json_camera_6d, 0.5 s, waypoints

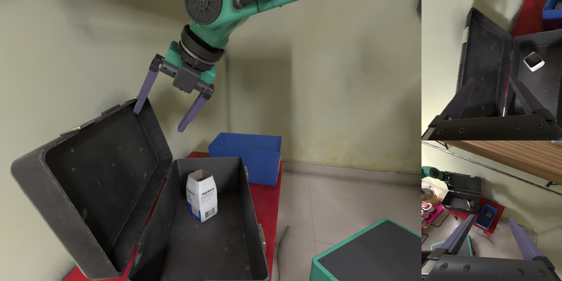R 357 -519 616, -69 68 24, -5 -38 92, 80. L -96 -47 433, -52 61 61, 86 38 35, 80. Camera 847, -5 -93 -36
{"right": {"position": [0.357, -0.519, 0.616], "rotation": [-0.719, -0.628, -0.298, -0.052, -0.379, 0.924], "gripper": 0.080}, "left": {"position": [-0.096, -0.047, 0.433], "rotation": [0.017, -0.700, 0.714, 0.856, 0.379, 0.352], "gripper": 0.080}}

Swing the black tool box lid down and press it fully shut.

{"right": {"position": [0.356, -0.519, 0.616], "rotation": [-0.719, -0.628, -0.299, -0.052, -0.380, 0.924], "gripper": 0.080}, "left": {"position": [-0.170, -0.064, 0.414], "rotation": [0.214, -0.570, 0.793, 0.787, 0.582, 0.206], "gripper": 0.080}}
